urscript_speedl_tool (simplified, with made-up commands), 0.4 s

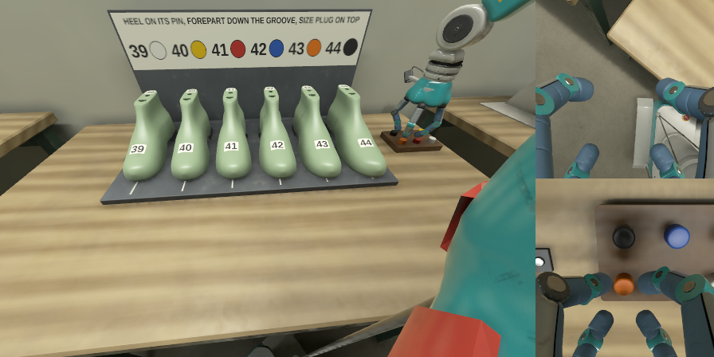R 371 255 461, 0 100 1, 76 0 -65, 31, tips 0 -23 123, 22 0 123, 0 22 123, -22 0 123. L -448 86 -58, -20 95 23, 4 -23 97, 65, tips 0 39 123, 39 0 123, 0 -39 123, -39 0 123. Base. Head -40 43. Camera 310, 0 68 73, 100 0 0

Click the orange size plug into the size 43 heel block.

right: speedl(in_tool([-0.002, 0.001, 0.016, 0.00, 0.00, 0.00]), a=5)
right: rq_move(190)
right: set_thumb([0.000, 0.000, 0.000])
right: set_index([0.000, 0.000, 0.000])
right: set_middle([0.000, 0.000, 0.000])
right: set_ring([0.000, 0.000, 0.000])
left: speedl(in_tool([0.000, 0.000, 0.000, 0.00, 0.00, 0.00]), a=5)
left: rq_move(123)
left: set_thumb([0.000, 0.000, 0.000])
left: set_index([0.000, 0.000, 0.000])
left: set_middle([0.000, 0.000, 0.000])
left: set_ring([0.000, 0.000, 0.000])
set_base([0.000, 0.000, 0.000])
set_head([0.00, 0.00])
